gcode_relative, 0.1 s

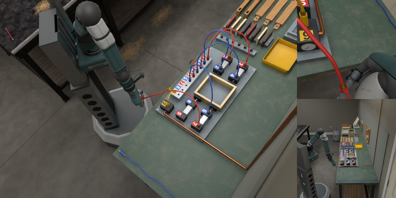R 246 -300 869, 29 34 -90, -16 -91 -39, 3, tips 19 32 108, 18 56 110, 6 45 63. Base. Camera 326 -1014 2100, -3 50 -87, 96 -22 -16

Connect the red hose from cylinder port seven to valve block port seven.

G91 G1 X5.0 Y0.5 Z22.9 A-0.1 B0.1 C1.0 S0.0
